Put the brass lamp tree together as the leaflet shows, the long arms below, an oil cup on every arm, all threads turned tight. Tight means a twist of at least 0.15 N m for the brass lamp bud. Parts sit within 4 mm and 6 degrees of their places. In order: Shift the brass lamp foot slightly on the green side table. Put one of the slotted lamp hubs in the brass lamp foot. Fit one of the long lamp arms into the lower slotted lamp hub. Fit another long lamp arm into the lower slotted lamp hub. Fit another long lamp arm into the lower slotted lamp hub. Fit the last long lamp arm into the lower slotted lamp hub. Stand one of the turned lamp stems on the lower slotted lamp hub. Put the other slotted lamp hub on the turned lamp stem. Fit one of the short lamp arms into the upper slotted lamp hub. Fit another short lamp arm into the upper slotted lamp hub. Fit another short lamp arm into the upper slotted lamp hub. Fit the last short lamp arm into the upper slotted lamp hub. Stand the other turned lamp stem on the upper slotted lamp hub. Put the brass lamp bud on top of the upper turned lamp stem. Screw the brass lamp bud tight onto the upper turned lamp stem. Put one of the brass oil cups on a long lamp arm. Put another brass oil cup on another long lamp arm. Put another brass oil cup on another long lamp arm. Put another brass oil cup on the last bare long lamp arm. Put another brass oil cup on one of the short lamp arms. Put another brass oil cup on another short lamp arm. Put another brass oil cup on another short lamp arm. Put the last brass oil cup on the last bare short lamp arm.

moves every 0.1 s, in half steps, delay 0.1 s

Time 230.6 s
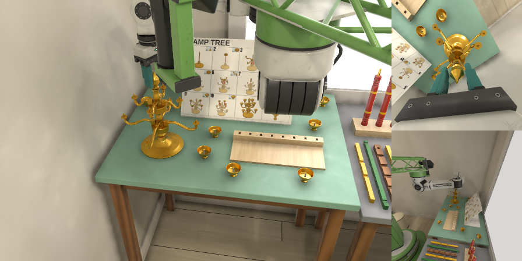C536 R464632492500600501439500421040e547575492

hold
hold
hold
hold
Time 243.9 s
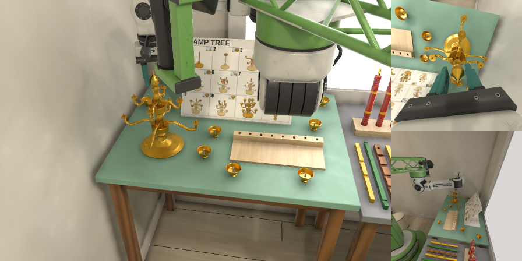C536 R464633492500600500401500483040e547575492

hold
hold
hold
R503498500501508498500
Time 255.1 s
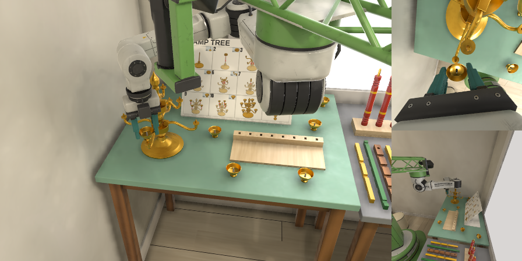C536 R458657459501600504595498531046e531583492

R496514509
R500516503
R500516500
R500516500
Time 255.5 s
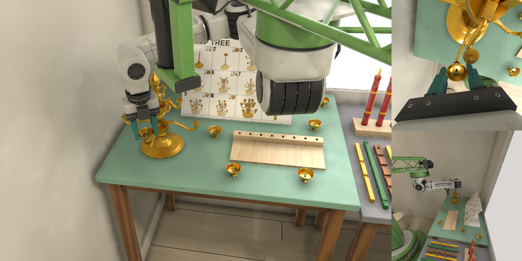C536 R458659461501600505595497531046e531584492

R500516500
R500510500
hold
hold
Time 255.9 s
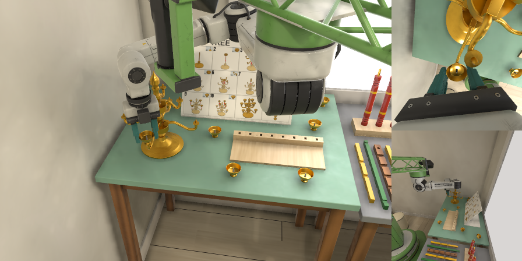C536 R457662461501600505595497531046e530586492

R500500500
R500498500500500500512
hold
hold
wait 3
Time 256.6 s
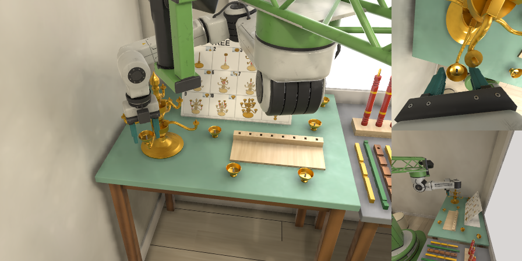C536 R457662461501600505595497531058e530586492

hold
hold
R501482498
R502464497
R511442495500498500500
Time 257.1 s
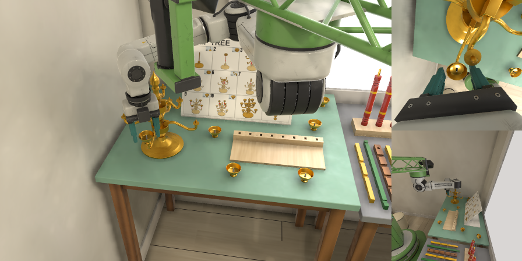C536 R457660461501600505595498531058e530585492

R525428496500494500503
R558428512499488502500
R590436533497484500500
R600442559497478500500
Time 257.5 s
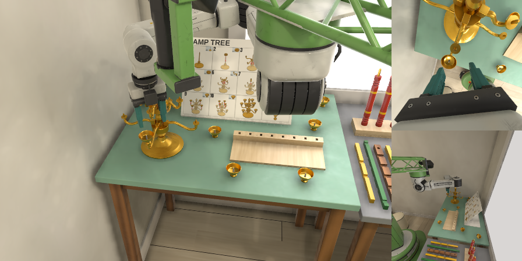C536 R466646462500600505593498537060e538577492

R592442578498474499500
R587452592497470498500
R585466598496470499500e607502474
R584496599496470499500e597522474
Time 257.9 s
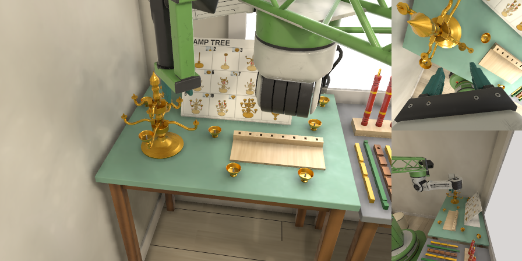C536 R485635479500600503584499554061e564571489

R582530595498470499500
R572570579498474499500
R560600560498480499500
R549620542498484499500
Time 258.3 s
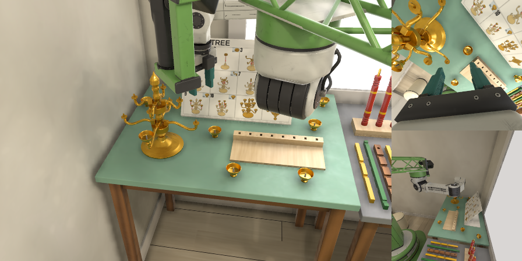C536 R501644497499600500572500569061e582578484

R539626531500488500500
R529626521
R522616514
R513592507501498498500
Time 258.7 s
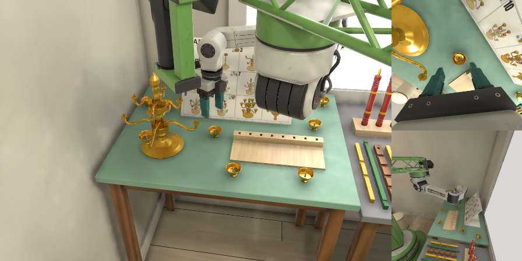C536 R509670503500600499567501574061e587592481

R508564503
R502532501
R500510500
hold
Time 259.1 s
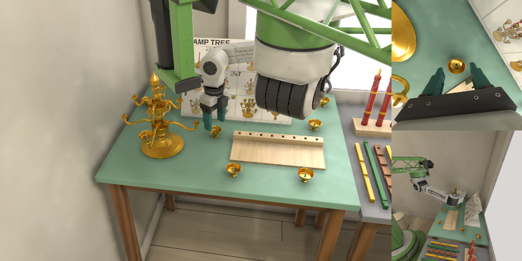C536 R510681503500600500567500574061e586600481

hold
hold
R501516498
R501532498
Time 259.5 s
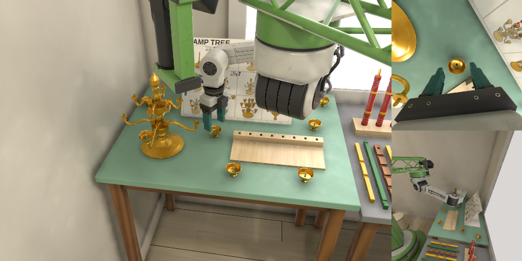C536 R510682503500600500567500574061e586600481

R501538498
R500528500502500501500
R500518500
hold
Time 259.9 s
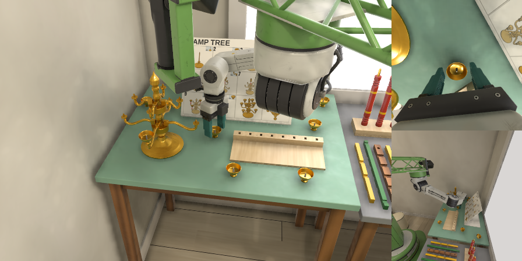C536 R510689503500600500567500575061e585604480

hold
R500498500500500500460
R500498500500500500460
R500498500500500500460
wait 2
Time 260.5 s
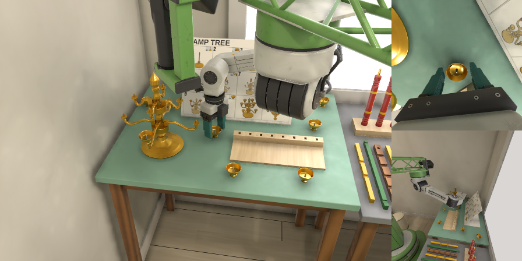C536 R510689503500600500567500574061e585604480

R500500500500500500460
R500500500500500500490
R500500500500500500490
R500500500500500500490
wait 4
R500484500
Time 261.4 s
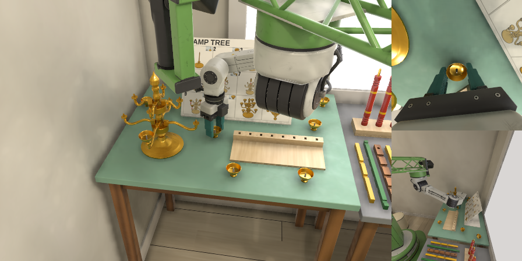C536 R510689503500600500567500574046e585604480

R498466499e508488499
R497440498
R495422494
R486402485
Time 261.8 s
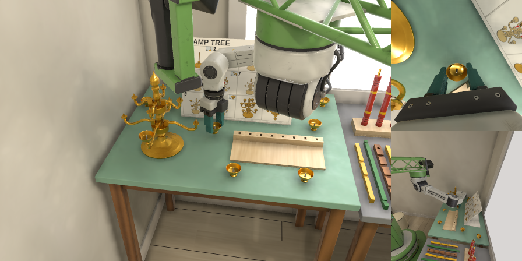C536 R510683503500600500567500574046e586601480

R474392474499500502500
R463394456499500504500
R458406438501500506500
R459434426501500506500
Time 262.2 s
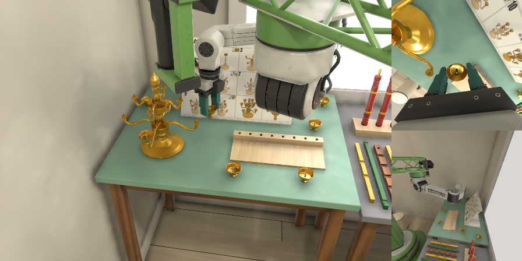C536 R505661498498600500567501574046e586589482

R464464427
R476502451
R489526477
R499524494
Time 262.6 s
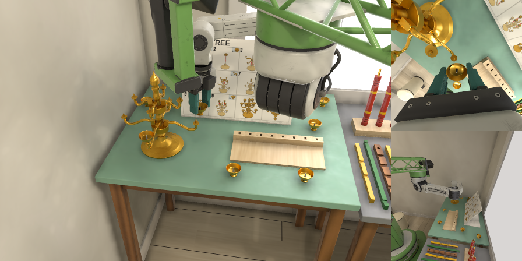C536 R498653484496600501567502574046e582585484

hold
R500500500
hold
hold
R490504507502500501500
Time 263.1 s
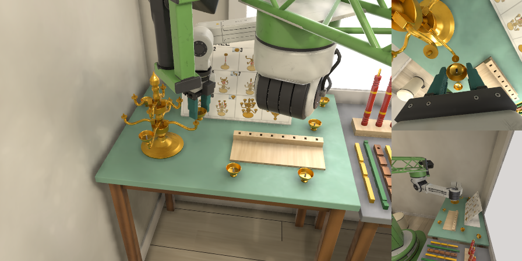C536 R497656484496600501567502574046e582587484

R481510513
R483516510
R495520504
R500522500
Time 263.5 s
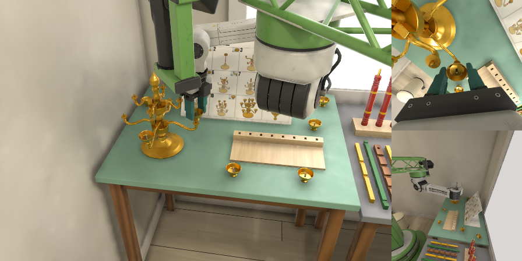C536 R495659485496600501567502574046e579588485

R500520500
R500512500
hold
hold
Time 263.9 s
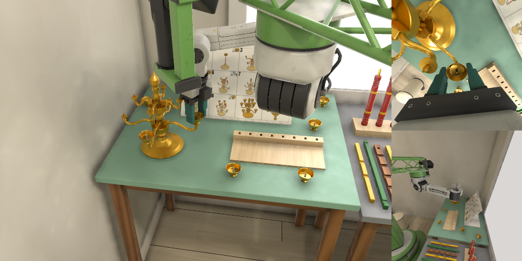C536 R495662486495600501567502574046e579590485

R500500500
R500500500500500500512
hold
R500500500
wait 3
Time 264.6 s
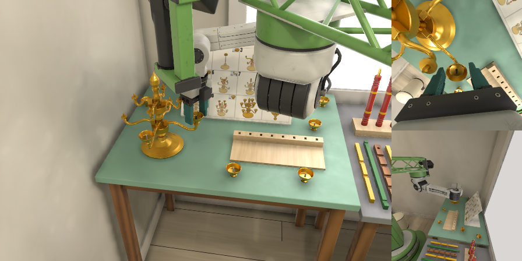C536 R495662486495600501567502574058e579590485

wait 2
R501484498
R504468498
R509450494
R517444483500496500503e523476492
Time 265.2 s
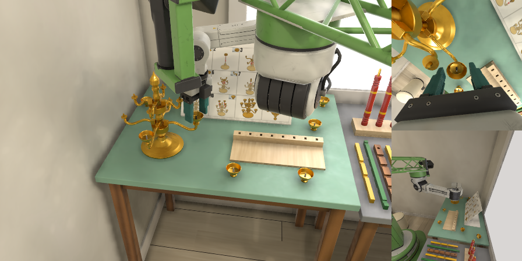C536 R495659485495600502567502574058e579589485

R543472457500488500500e544488480
R565510431498480499500e559504473
R573544419498466496500
R568560416499456494500
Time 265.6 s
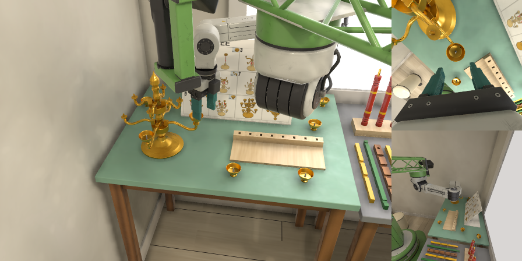C536 R503654477495600501561502579061e588586481

R565568413499452494500
R563568415499452494500
R555572431500464497500
R542572449500476497500
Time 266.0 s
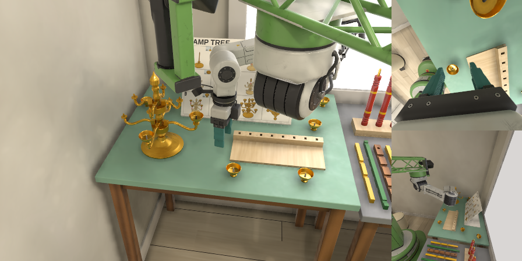C536 R517667460499600500532500595061e597591475

R524564470
R511548488500494500500
R504526498500498500500
hold
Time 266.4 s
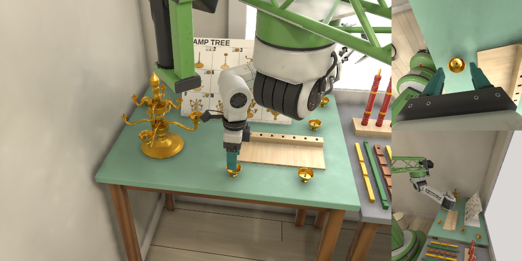C536 R522680452499600500521500598061e599598472

R500500500
hold
hold
R498516499
R498532499
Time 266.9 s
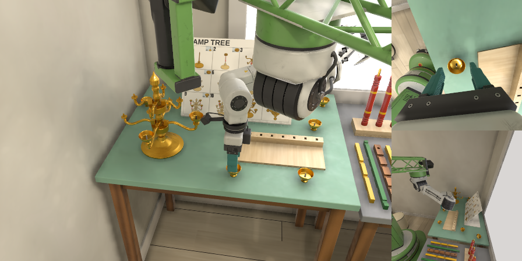C536 R523681452500600500521500598061e599598472

R500538497
R501530498
R500518500
hold
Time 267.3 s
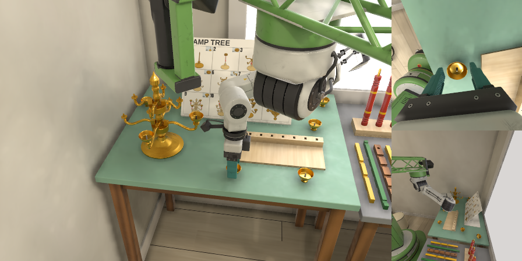C536 R523688452500600500521500598061e599603472

hold
R500498500500500500460
R500498500500500500460
R500500500500500500460
R500500500
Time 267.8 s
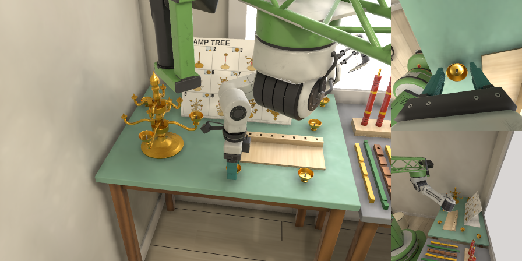C536 R522689452500600500521500598058e598603472

R500500500500500500460
R500498500500500500460
R500498500500500500490
R500500500500500500490
R500500500500500500490
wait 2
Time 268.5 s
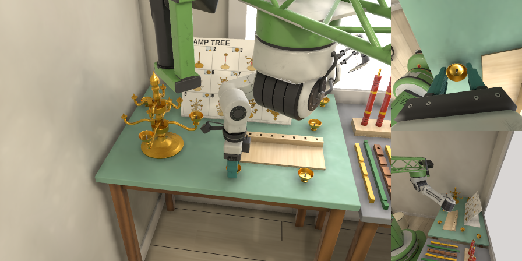C536 R522689452500600500521500598046e598603472

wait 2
R500482500
R499464504e504482501
R497444525
R493434551
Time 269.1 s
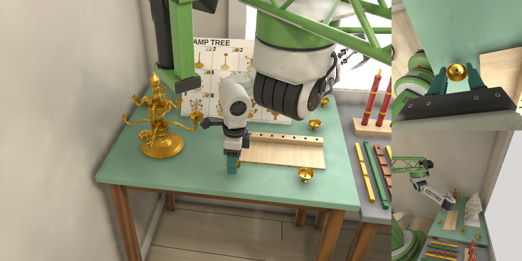C536 R522684453500600500521500598046e599601472

R487434584
R481440605
R479446618500498500500
R475450620500494500500e481470516
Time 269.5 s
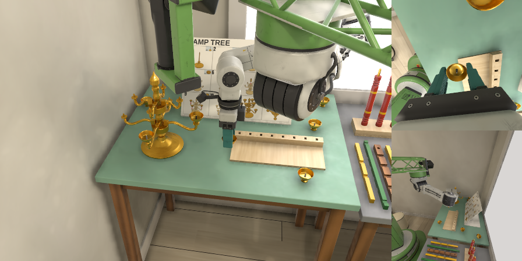C536 R519671471500600500520500598046e599590474

R470454621500484500500
R462456618502472501500
R448456613500456503500
R434456605500440503500
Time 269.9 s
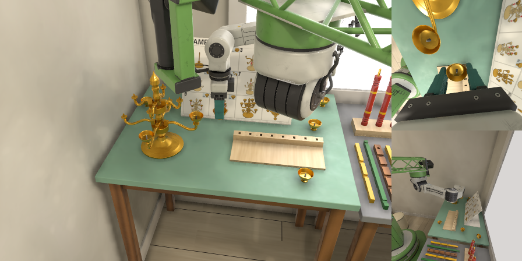C536 R513662496500600499506501600046e593584478

R419458592499428502500
R404460579498420503500
R393466566498424503500
R389474558500434503500
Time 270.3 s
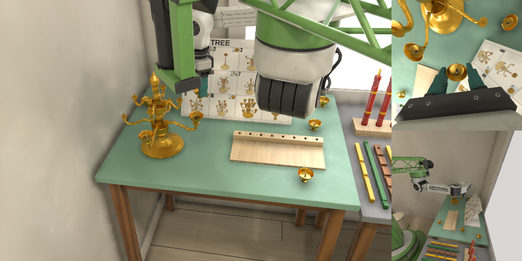C536 R495653515499600497455503589046e575582487

R393490549502448501500
R405506540500462500500
R435526525500478500500
R467536511502488501500
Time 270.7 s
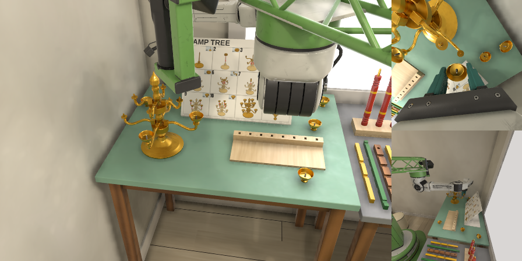C536 R474652525499600495428503570046e551583492

R492528504502494501500
hold
hold
R501500498
hold
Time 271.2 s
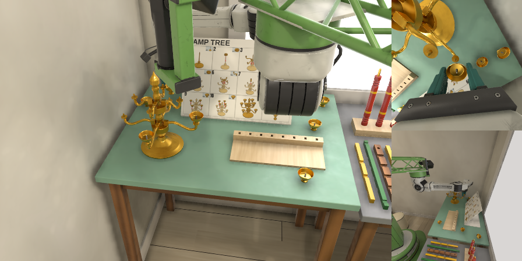C536 R472656526499600496426502567046e546587493

R496502492
R488506482499500502500
R487512481
R493518490
R498522496
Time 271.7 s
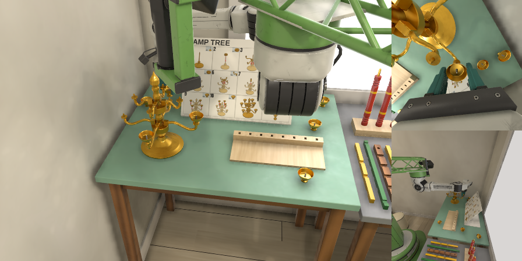C536 R470658523498600495426502567046e546588492

R500522500
R500516500
hold
hold
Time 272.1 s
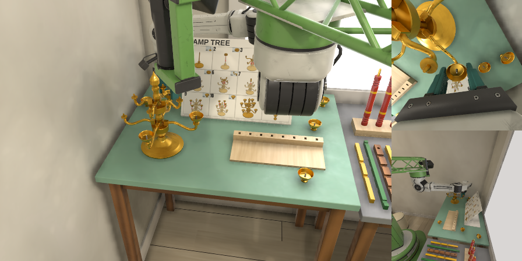C536 R470662523498600495426502567046e546590492

R501500498
R501500498498500499512
hold
R500500500
hold
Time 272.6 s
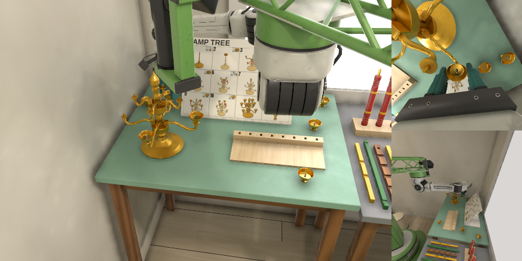C536 R470662523499600495426503567046e545590492

hold
hold
hold
hold
R500486500
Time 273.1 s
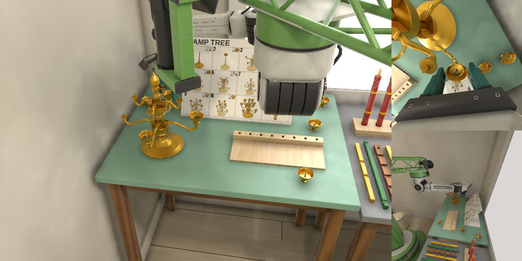C536 R470662523499600495426503567058e545590492

R502474501
R502466501
R502468501
R500480500
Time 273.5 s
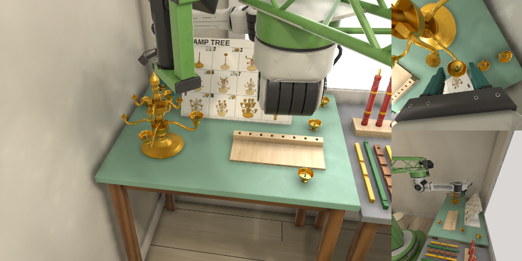C536 R470657523499600495426503567058e546588493

hold
hold
R503476502
R509448509
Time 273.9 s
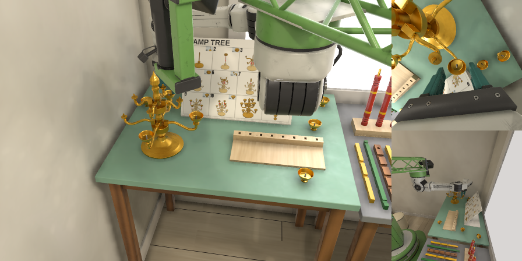C536 R470655523499600494426503567058e546586493

R519418518
R524404522
R512398511
R493406493
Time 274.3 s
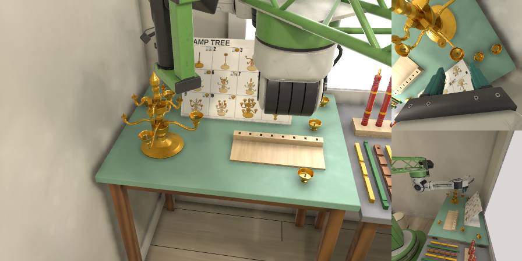C536 R474638526499600495426503567058e548578492

R480450480
R480494480
R487514488
R495506494
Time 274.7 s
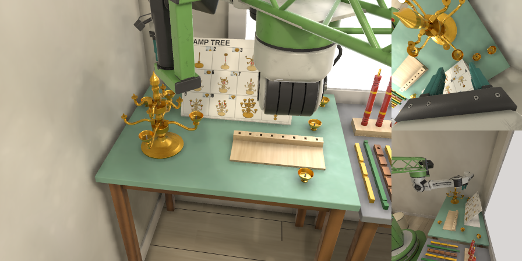C536 R471630523499600495426503567058e546572492

hold
hold
hold
B503502496
B509510487
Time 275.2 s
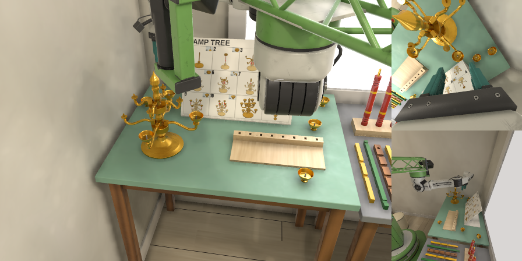C536 R470630523499600495426503567058e546573492

B517519475
B524526465
B527530460
B527530460
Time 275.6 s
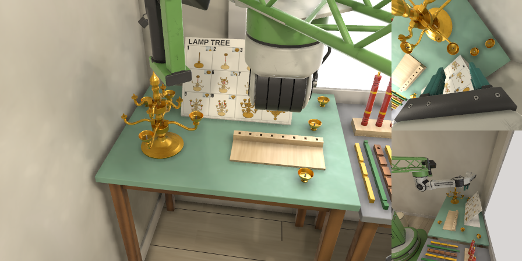C536 R475630533499600495430503572058e548573496

B523526466
B516518476
R501498498 B508509489
hold
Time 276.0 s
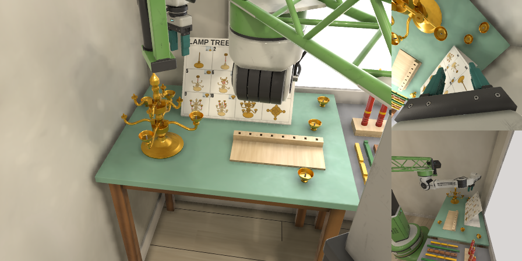C536 R481631546498600495438503578058e551573503

hold
hold
hold
hold
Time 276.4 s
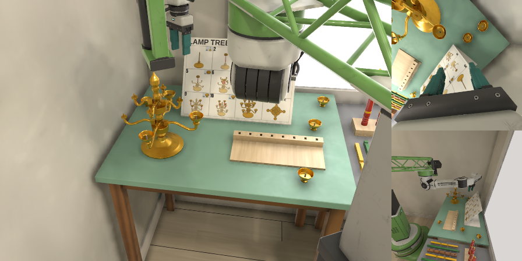C536 R482631547498600495438503579058e551573503

R494478501501494498500
R484462506501486498503
R459478512504472498500
R438514522505458496500
